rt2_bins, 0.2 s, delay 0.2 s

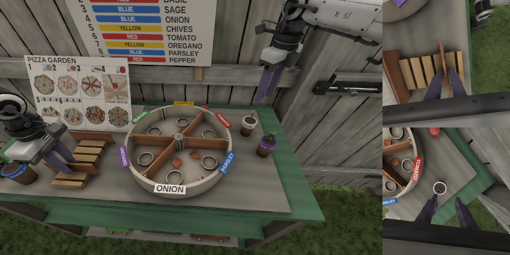R 594 -309 200, 0 0 -100, 49 -87 0, 49. L 448 366 64, 0 0 -100, -99 15 0, 22. Base. Head -5 46. Camera 150 -7 523, 69 -6 -72, -9 -100 0

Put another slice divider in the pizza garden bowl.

0 128 128 128 128 128 128 158 128 128 128 128 128 128 255 128 128 128 128 128
